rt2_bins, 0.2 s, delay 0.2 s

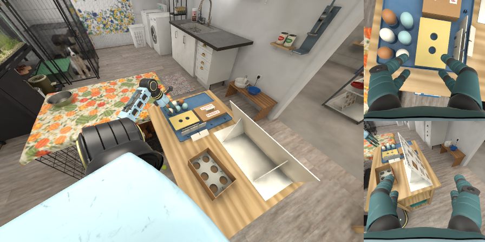R 476 -285 348, 47 73 -49, 84 -55 -2, 112, tips 19 -66 131, 19 66 131, -19 66 131, -19 -66 131. L 396 550 136, 45 -8 -89, -8 -100 5, 62, tips 18 39 131, 19 -38 131, -19 -39 131, -19 39 131. Base. Head 52 49. Camera 101 62 662, 41 52 -75, 78 -62 0

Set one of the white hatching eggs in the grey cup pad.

0 128 128 128 128 128 128 0 128 128 128 128 128 128 128 128 128 128 128 128 149 148 125 131 125 155 113 128 128 128 128 128 128 128 128 128 128 128 128 128 128 128 128 128
